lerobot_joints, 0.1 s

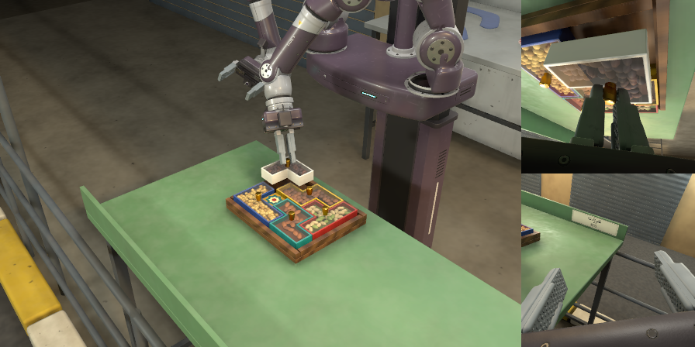R joints 85 47 43 111 -102 -81 135, 290 -329 157, 94 32 -7, 32 -85 41, 94. L joints -45 16 71 59 -43 55 140, 391 28 105, 27 52 -81, -89 46 0, 14. Torso joints 780. Base. Camera 1138 909 818, -50 -67 -55, -79 62 -3
{"right_j1.pos": 85.0, "right_j2.pos": 46.9, "right_j3.pos": 42.6, "right_j4.pos": 111.4, "right_j5.pos": -101.6, "right_j6.pos": -81.4, "right_j7.pos": 135.3, "right_grip.pos": 100, "left_j1.pos": -45.4, "left_j2.pos": 16.2, "left_j3.pos": 70.7, "left_j4.pos": 58.9, "left_j5.pos": -42.5, "left_j6.pos": 55.5, "left_j7.pos": 139.7, "left_grip.pos": 15, "t1.pos": 780.4, "forward.pos": 0.0, "left.pos": 0.0, "turn_left.pos": 0.0}

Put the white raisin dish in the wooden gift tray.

{"right_j1.pos": 85.0, "right_j2.pos": 46.9, "right_j3.pos": 42.6, "right_j4.pos": 111.3, "right_j5.pos": -101.5, "right_j6.pos": -81.4, "right_j7.pos": 135.3, "right_grip.pos": 100, "left_j1.pos": -45.3, "left_j2.pos": 15.5, "left_j3.pos": 71.4, "left_j4.pos": 59.6, "left_j5.pos": -42.5, "left_j6.pos": 55.2, "left_j7.pos": 140.5, "left_grip.pos": 0, "t1.pos": 780.5, "forward.pos": -0.1, "left.pos": -0.1, "turn_left.pos": 0.0}
